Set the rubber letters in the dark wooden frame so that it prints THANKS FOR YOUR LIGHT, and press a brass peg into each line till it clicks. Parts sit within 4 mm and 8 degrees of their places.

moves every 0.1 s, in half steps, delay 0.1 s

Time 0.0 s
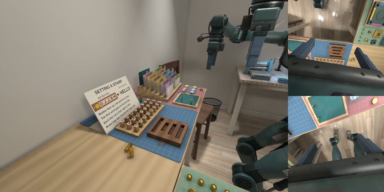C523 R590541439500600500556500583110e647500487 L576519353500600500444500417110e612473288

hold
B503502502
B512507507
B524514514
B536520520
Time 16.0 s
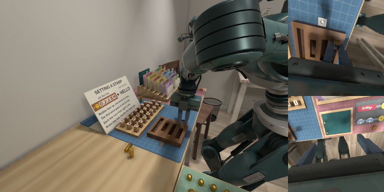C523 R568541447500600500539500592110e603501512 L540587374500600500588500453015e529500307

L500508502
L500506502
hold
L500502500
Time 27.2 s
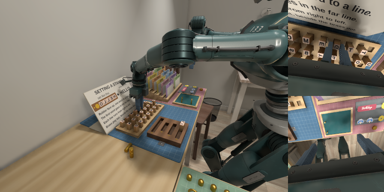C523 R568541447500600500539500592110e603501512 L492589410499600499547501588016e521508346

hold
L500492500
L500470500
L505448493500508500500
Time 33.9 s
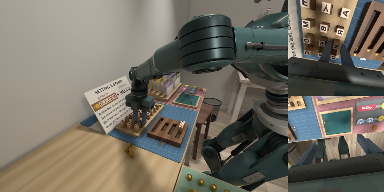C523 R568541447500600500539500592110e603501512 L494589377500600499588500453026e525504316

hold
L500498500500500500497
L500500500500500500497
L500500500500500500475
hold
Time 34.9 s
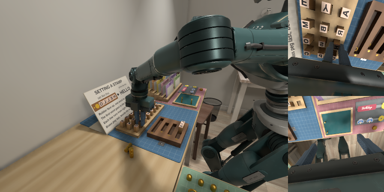C523 R568541447500600500539500592110e603501512 L494589377500600499588500453015e525504316

L525440491
L550444480
L573466470500500500500
L590488462
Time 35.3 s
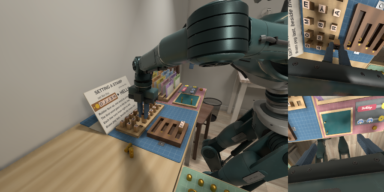C523 R568541447500600500539500592110e603501512 L499578375499600499588500453015e528499310

L598502459e532496444
L596504461
L591514468
L579526473
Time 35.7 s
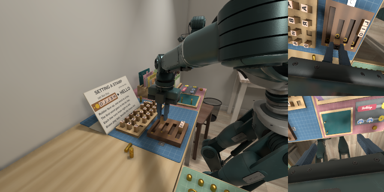C523 R568541447500600500539500592110e603501512 L519576367499600500588501453015e535498297

L562534481
L543534489
L522522496
L506508499
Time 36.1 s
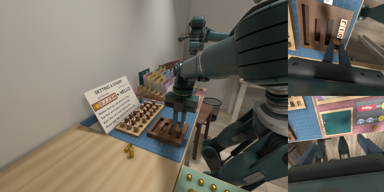C523 R568541447500600500539500592110e603501512 L533582363500600500588500453015e538502293

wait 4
L498500500
hold
hold
hold
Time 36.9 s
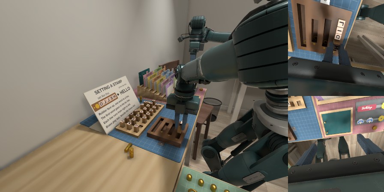C523 R568541447500600500539500592110e603501512 L533584363500600500588500453015e538502293

L500502502
L500506504
L500510504
L500510502
L500510500
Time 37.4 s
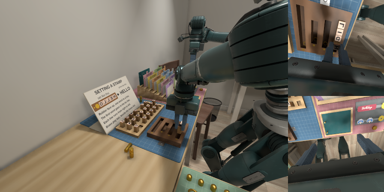C523 R568541447500600500539500592110e603501512 L534585364500600500588500453015e537503294

L500512500
L500512502
L500510502
L500510502
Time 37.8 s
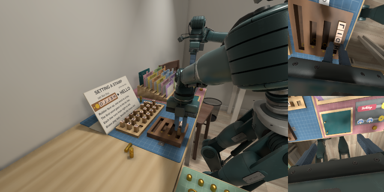C523 R568541447500600500539500592110e603501512 L534587364500600500588500453015e536504294

L500508500
L500506500
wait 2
L500500500
hold
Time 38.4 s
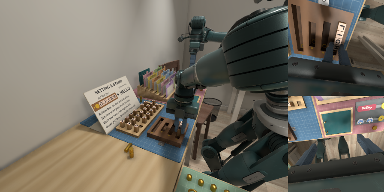C523 R568541447500600500539500592110e603501512 L534589364500600500588500453015e536504295

hold
hold
L500500500500500500510
L500500500500500500508
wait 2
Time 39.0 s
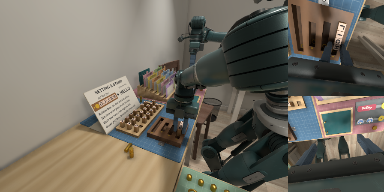C523 R568541447500600500539500592110e603501512 L534589364500600500588500453023e536504295

L500492500
L500472500
L493458511
L474462537
L457476561
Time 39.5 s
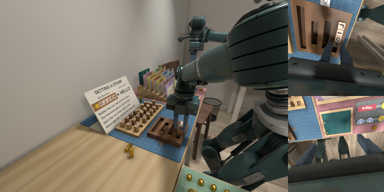C523 R568541447500600500539500592110e603501512 L533584364500600500588500453023e536503294

L446488576
L445496581e459488583
L445500581
L443500581
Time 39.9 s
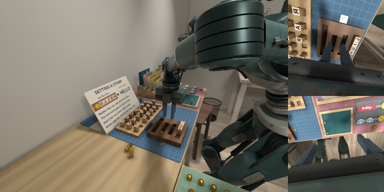C523 R568541447500600500539500592110e603501512 L523580379500600499588500453023e528500309

L443500581
L443498581502500500503
L443498583
L443500581
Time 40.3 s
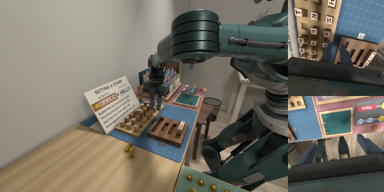C523 R568541447500600500539500592110e603501512 L510580396500600499588500453025e522501327

L443500581
L448506574
L462518555
L475524531
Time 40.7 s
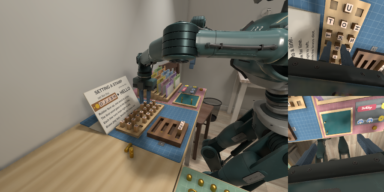C523 R568541447500600500539500592110e603501512 L498580413500600500588500453026e521505345

L487516511
L496504502
hold
hold
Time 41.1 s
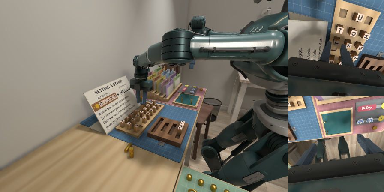C523 R568541447500600500539500592110e603501512 L495584418500600500588500453026e522507351

L500512500
L500524500
L500526500
L500520500
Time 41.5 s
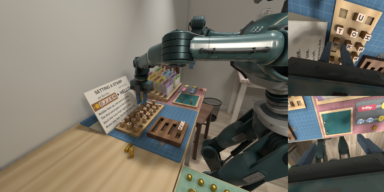C523 R568541447500600500539500592110e603501512 L495586418499600500588500453026e522509351

L500512500
hold
L500500500
L500500500500500500497
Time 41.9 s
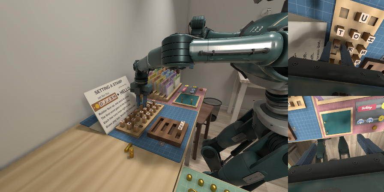C523 R568541447500600500539500592110e603501512 L495589418499600500588500453026e522510351

hold
L500500500500500500474
hold
hold
